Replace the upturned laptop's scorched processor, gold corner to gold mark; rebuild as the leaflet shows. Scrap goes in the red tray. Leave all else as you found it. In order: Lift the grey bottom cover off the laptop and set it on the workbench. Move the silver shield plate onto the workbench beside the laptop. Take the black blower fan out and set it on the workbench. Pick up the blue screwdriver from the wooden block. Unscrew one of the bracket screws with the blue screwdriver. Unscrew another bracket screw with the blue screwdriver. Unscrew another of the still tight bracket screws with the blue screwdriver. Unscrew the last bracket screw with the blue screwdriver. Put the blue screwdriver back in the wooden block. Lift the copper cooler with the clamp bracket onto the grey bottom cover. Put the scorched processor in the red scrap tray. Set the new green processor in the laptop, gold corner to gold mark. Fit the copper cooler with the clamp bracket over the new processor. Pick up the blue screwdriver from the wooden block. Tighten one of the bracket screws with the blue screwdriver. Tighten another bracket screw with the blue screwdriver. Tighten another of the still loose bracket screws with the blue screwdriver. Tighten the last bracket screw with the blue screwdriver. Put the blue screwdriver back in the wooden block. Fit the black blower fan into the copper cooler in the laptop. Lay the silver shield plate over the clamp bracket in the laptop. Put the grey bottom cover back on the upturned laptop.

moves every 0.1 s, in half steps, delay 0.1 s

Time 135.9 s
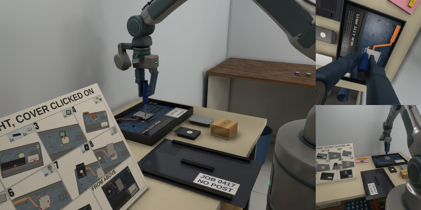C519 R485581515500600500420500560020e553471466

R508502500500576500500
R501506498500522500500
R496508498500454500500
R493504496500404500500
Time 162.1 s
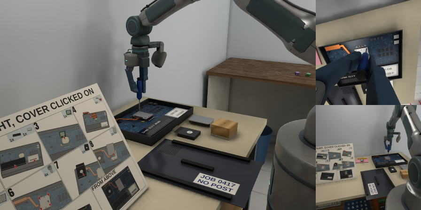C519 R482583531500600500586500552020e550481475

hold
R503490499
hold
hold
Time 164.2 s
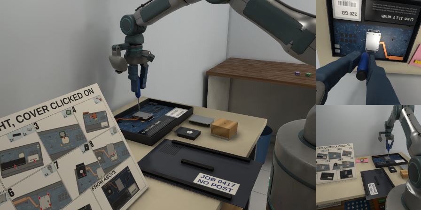C519 R477581530500600500426499433020e547484475

R506496510500626500500
R510498509500626500500
R512496507500628500500
R513498504502628498500
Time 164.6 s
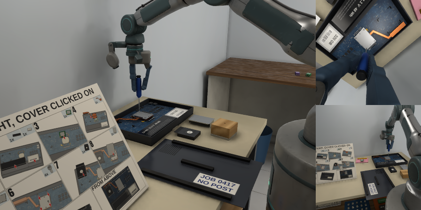C519 R477581533500600499401500515020e548485476

R513498501501626497500
R513500501502618499500
R508502500500576500500
R504506498500522500500
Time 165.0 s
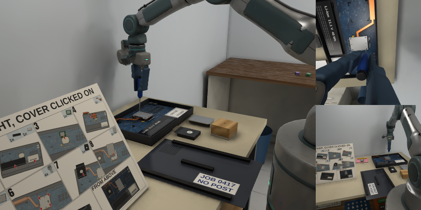C519 R479582534500600500447500585020e549485477

R497506496500454500500
R491504496502404501500
R490504494502378501500
R490504493500374500500
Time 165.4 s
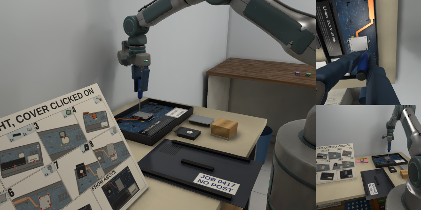C519 R479583534500600500433500574020e548485477

R491504491498372501500
R494504490499372503500
R498504486500372502500
R499504486500372502500
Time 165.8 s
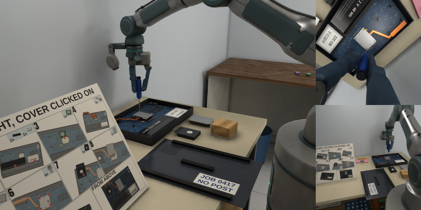C519 R477583532501600500400501495020e547486476

R502504486499372502500
R504504488499374502500
R506504487499374502500
R509504488500372500500
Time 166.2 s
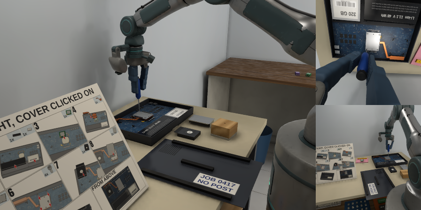C519 R477583530500600500440500420020e547485475

R511504491500372500500
R512504491500372500500
R514504496500372500500
R513504497500372502500
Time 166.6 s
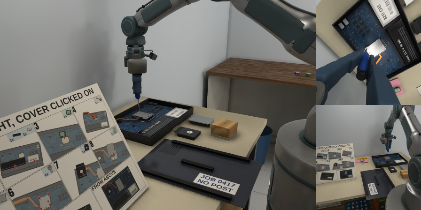C519 R478583528500600500523500403020e548482474

R513504500499372502500
R513504503500372500500
R512504506500372500500
R511504508501372502500
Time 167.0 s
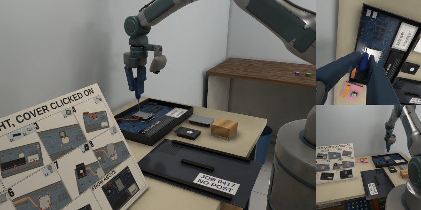C519 R481583528500600499590500456020e549481474

R508504508500374502500
R504504510502382502500
R503496507502422500500
R502490501502466501500
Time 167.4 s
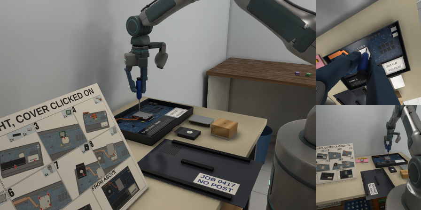C519 R482583530500600499592500539020e550481475

hold
R501490498
hold
hold
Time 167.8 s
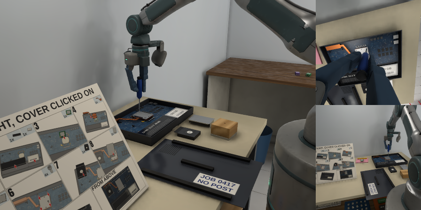C519 R482582531500600500585500552020e551480475

hold
R501496491500550500500
R499496486500598500500
R496496485500626500500
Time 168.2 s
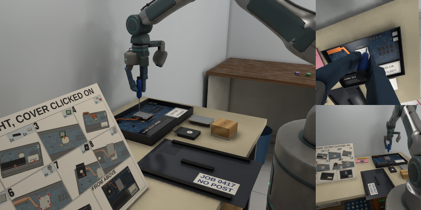C519 R482581530500600500594500533020e551480475

R494498488499626498500
R490498492498626498500
R488498492500626498500
R489496494502626499500
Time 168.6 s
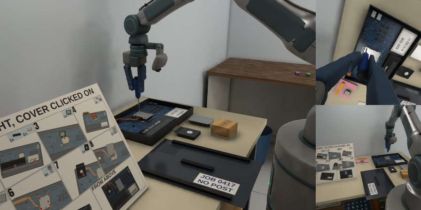C519 R480581528500600499586499449020e550480474

R490496497502626499500
R489496501500626500500
R489498503500628500500
R490498506500628500500
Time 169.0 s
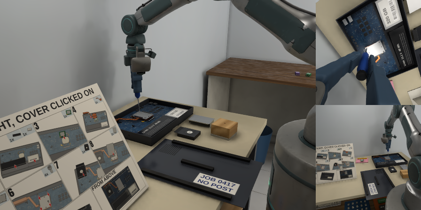C519 R478581528500600499516499401020e548482474

R494498508500626500500
R496496511502626500500
R498496512502626499500
R501498512502628499500
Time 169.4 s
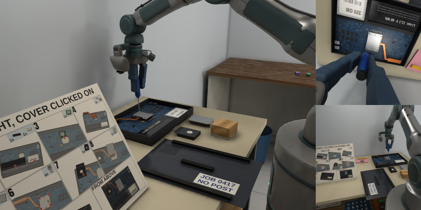C519 R476581530500600500434500425020e547484475

R503498511500628500500
R508498511500626500500
R510496509502626501500
R514496507502626498500
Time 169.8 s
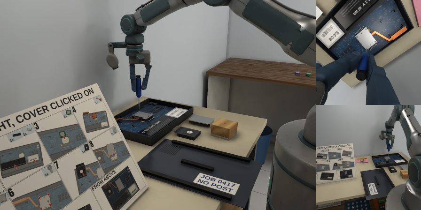C519 R477581533500600499400500504020e547486476

R513496504502628498500
R515500501500628500500
R513500498500618500500
R510502498500576500500
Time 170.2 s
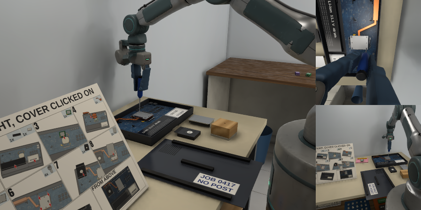C519 R479582534500600500440500580020e548485477

R504506498501520498500
R496506498501454498500
R490504498500404500500
R489504495500378500500
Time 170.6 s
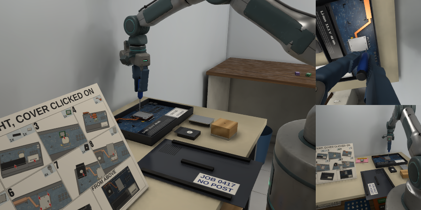C519 R479583534500600499441501581020e549485477

R490504493500374503500
R491504491500372503500
R494504490499372503500
R496504487500372502500
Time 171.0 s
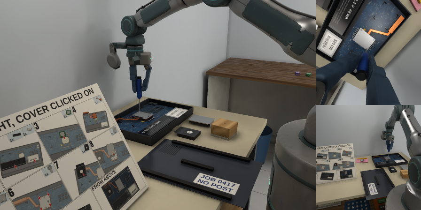C519 R477583533500600499400500507020e547486477

R497504486500372502500
R500504485499372502500
R503504486499372502500
R506504487499372502500
